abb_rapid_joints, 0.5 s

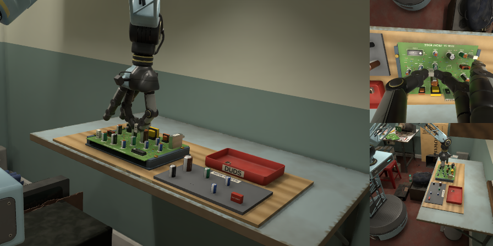R joints -3 43 32 95 -25 49 -51, 701 313 911, -1 4 -100, -10 99 4, 8, tips 0 -18 175, 30 103 173, 0 14 177, -30 95 176. Torso joints 478. Base. Camera -1 -534 1213, 71 66 -26, 69 -72 8
MoveAbsJ [-3.2,43.5,31.6,94.6,-25.0,48.9,-51.5], vmax, fine, tool0;
g_MoveTo 8.4;
Set_thumb [0.0,-17.8,175.4];
Set_index [30.3,103.3,173.2];
Set_middle [0.0,13.9,177.4];
Set_ring [-30.3,94.9,175.8];
Set_torso [477.5];
Set_base [0.0,0.0,0.0];

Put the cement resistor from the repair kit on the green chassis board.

MoveAbsJ [-9.1,46.4,31.2,87.9,-24.9,52.0,-48.2], vmax, fine, tool0;
g_MoveTo 0.0;
Set_thumb [0.0,-7.7,171.9];
Set_index [30.3,108.8,170.2];
Set_middle [0.0,-2.4,170.8];
Set_ring [-30.3,94.5,176.0];
Set_base [0.1,0.0,0.0];
